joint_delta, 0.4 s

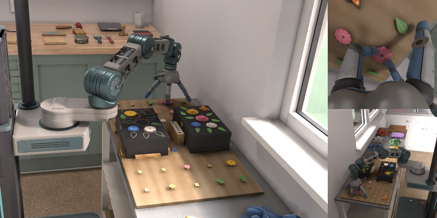R joints 9 -54 62 49 0 69 -28, 597 350 46, 0 0 -100, 30 96 0, 35, tips 0 -28 157, 110 0 150, 0 25 156, -108 0 151. Torso joints 534. Base. Camera 45 -1431 837, 26 87 -42, 96 -26 7

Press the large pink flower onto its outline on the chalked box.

R586411387591500522504485t500504499i495500503m500492497r508500504 B500500500
